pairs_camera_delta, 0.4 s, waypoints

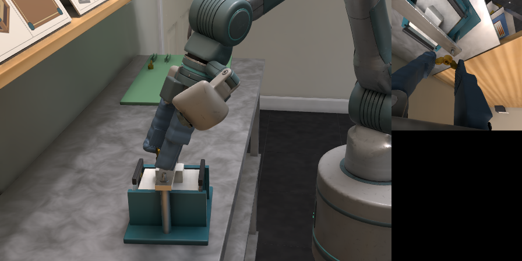R -51 50 897, -36 91 22, 42 37 -83, 44. Base. Camera 574, -2 -91 -41

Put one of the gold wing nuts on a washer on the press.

position x=+0 y=+4 z=-5 rotation rx=-0.3 ry=-0.1 rz=+0.1 grip=-10 | base forward=+0 left=-1 turn_left=+0.0
